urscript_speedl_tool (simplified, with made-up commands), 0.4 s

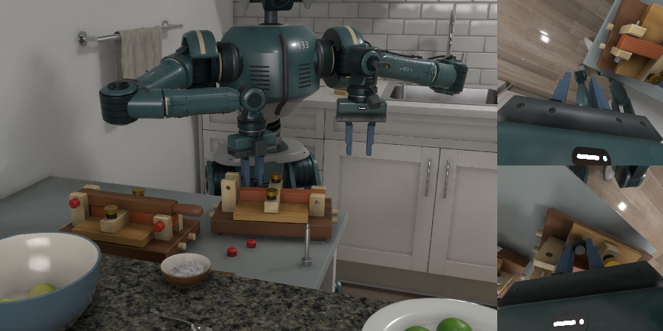R 6 458 1270, 0 100 1, 87 -1 49, 24. L 260 375 1258, 0 100 0, -99 0 10, 35. Base. Camera 543, 0 31 95, 100 1 0

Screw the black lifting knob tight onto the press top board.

right: speedl(in_tool([0.000, 0.000, 0.000, 0.00, 0.01, 2.12]), a=5)
right: rq_move(210)
left: speedl(in_tool([0.000, 0.000, 0.000, 0.00, 0.00, 0.00]), a=5)
left: rq_move(174)
set_base([0.000, 0.000, 0.000])
